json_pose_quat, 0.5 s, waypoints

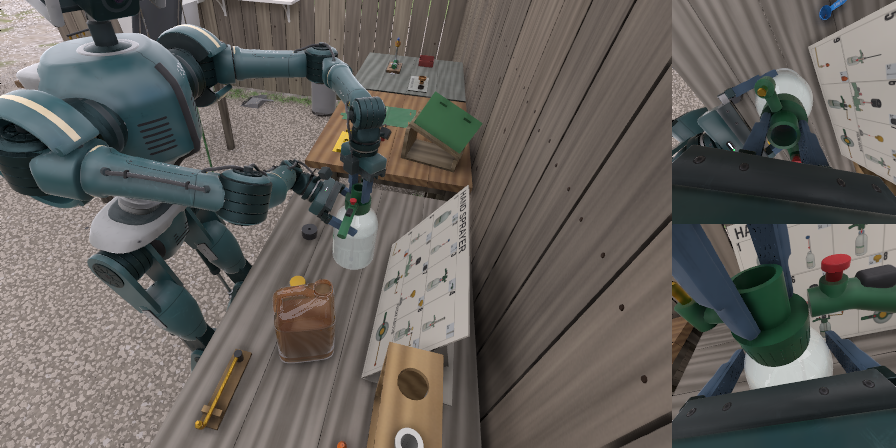R 498 117 157, 90 -1 -44, -1 -100 0, 110. L 498 118 233, -1 -1 -100, 78 -63 0, 37. Base. Camera 594 -553 746, -16 72 -68, 97 25 3
{"right": {"position": [0.498, 0.117, 0.157], "rotation": [0.002, 0.849, -0.006, 0.528], "gripper": 0.110}, "left": {"position": [0.498, 0.118, 0.233], "rotation": [0.002, 0.902, 0.432, -0.004], "gripper": 0.037}, "base": [0.000, 0.000, 0.000]}

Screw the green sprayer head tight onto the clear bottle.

{"right": {"position": [0.498, 0.116, 0.145], "rotation": [0.002, 0.858, -0.002, 0.513], "gripper": 0.109}, "left": {"position": [0.499, 0.118, 0.232], "gripper": 0.056}}
